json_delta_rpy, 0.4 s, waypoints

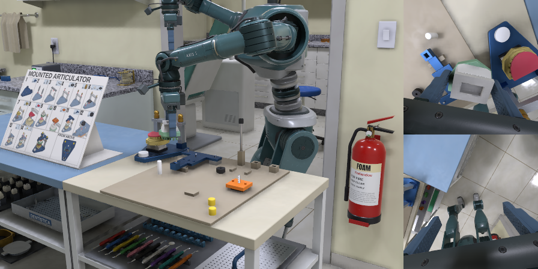R 398 -124 1191, 0 0 -100, 0 -100 0, 110. L 412 331 972, 0 0 -100, 10 -99 0, 71. Base. Camera 416 1707 1332, -7 -96 -26, -100 8 -2

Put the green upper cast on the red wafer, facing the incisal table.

{"right": {"position": {"x": -0.2, "y": -0.2, "z": 0.0}}, "left": {"position": {"x": 27.1, "y": -55.1, "z": 8.0}, "rotation": {"roll": -0.1, "pitch": 0.1, "yaw": 25.3}, "grip": 0.56}}
